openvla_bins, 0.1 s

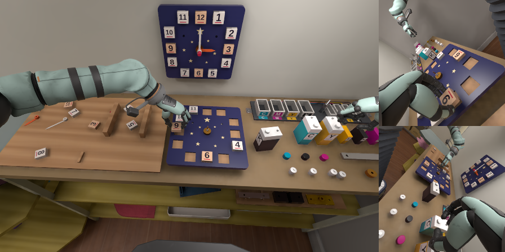R 434 0 484, 1 61 80, -89 -35 28, 13, tips 14 22 91, 15 57 91, 5 37 62. L -43 -4 581, 0 62 79, -100 -3 3, 27, tips 13 -21 104, 18 -60 105, 3 -60 105. Base. Head 3 44. Camera 541, -1 -61 -79

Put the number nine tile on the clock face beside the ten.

128 128 128 128 128 128 40 128 128 128 128 128 128 128 128 128 130 129 130 128 128 128 38 128 128 128 128 128 128 128 128 128 128 128 128 128 128
